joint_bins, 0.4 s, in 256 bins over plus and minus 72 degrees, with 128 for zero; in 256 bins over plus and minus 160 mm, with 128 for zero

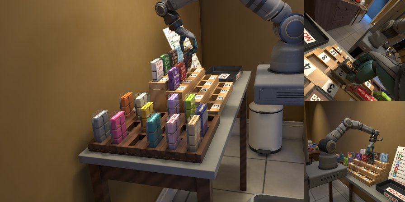R joints -15 44 -34 71 11 99 164, 468 -82 1000, 12 -9 -99, -99 2 -12, 20, tips 14 23 104, 17 56 105, 3 56 105. Torso joints 572. Base. Camera 128 1277 1259, 35 -88 -32, -94 -33 -10

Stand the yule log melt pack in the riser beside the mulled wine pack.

128 128 128 128 128 128 128 18 128 128 128 128 128 128 128 128 128 128 128 128 128
